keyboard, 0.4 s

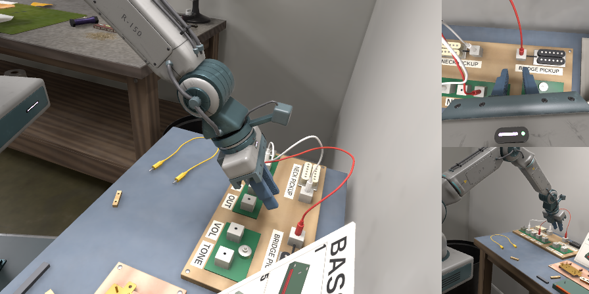R 114 372 390, 55 83 -12, -20 -1 -98, 26. Camera 474, 4 57 82, 100 -7 0

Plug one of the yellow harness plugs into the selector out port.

> a64 r27 w51 q21 j26
